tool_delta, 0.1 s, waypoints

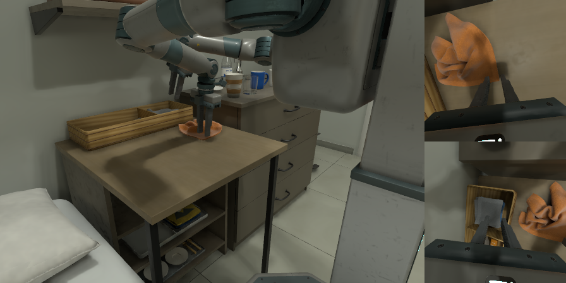R -180 250 1242, -27 93 26, 67 38 -64, 34. L -37 365 1039, -6 100 6, 72 9 -69, 32. Base. Camera 1160, 0 37 93, 100 1 0

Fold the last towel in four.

R499500500501500500500 L501503520 B500500500
